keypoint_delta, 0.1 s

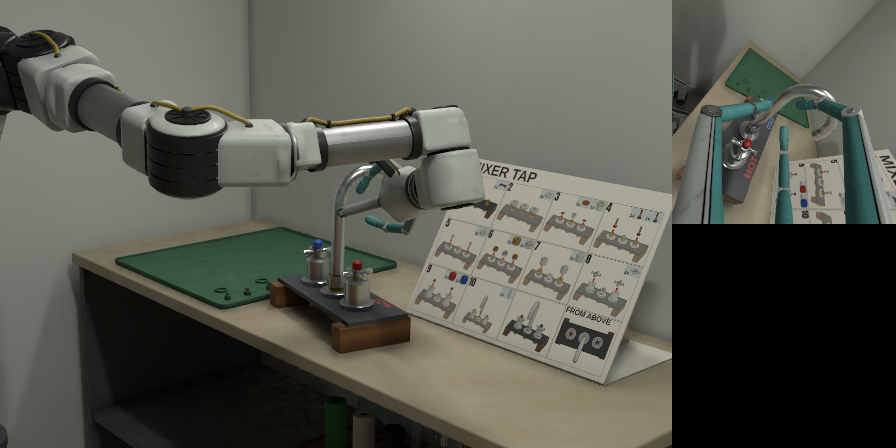R 38 357 1596, -43 31 85, 85 -17 49, 44, tips 0 -29 199, 24 14 199, -25 14 199. Base. Camera 571, 0 24 97, 100 -1 0

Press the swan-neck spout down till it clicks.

R500478500495502499503500503t500500500i500500500m500500500 B500500500
